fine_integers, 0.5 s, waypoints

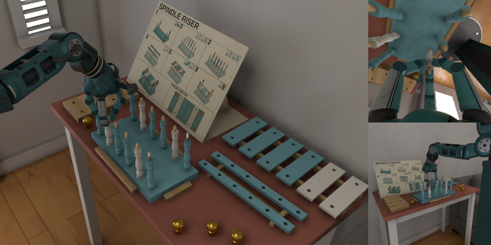R 340 109 116, 0 1 -100, -99 -11 0, 13, tips 0 -15 152, 12 7 152, -13 7 152. Base. Camera 114 -722 763, 38 69 -62, 88 -48 1
33952,10865,11565,-23398,20877,32,1284,0,-1511,15187,1250,722,15229,-1266,731,15235,0,0,0

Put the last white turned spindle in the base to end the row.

33967,10865,13360,-23449,20928,-13,2187,0,-2085,15229,1807,1012,15279,-1827,1024,15286,0,0,-1
